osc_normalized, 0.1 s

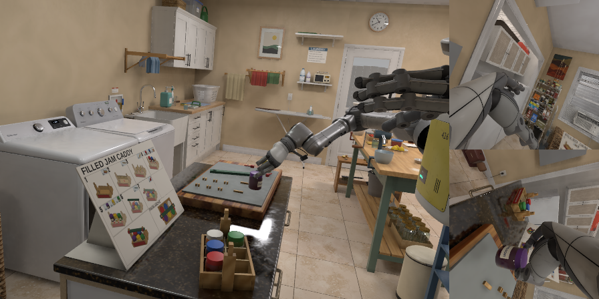R 624 -259 1088, 71 -4 -71, 5 100 0, 25, tips 14 22 134, 17 78 135, 7 47 72, -11 45 63. L 390 469 1435, 87 -37 -34, -49 -78 -40, 104, tips 9 10 133, 25 -112 135, 6 -113 135, -11 -113 131. Base. Camera 498 975 1465, 20 -95 -23, -97 -23 9

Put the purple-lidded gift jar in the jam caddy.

[-0.009, 0.145, 0.017, 0.005, 0.001, 0.059, 0.81, 0.000, 0.000, 0.000, 0.000, 0.000, 0.000, 0.000, 0.000, -0.006, 0.000, 0.003, -0.006, 0.000, 0.000, 0.000, 0.000, 0.000, 0.000, -1.00, 0.000, 0.000, 0.000, 0.000, 0.000, 0.000, 0.000, 0.000, 0.000, 0.000, 0.000, 0.000, 0.000, 0.000, 0.000]
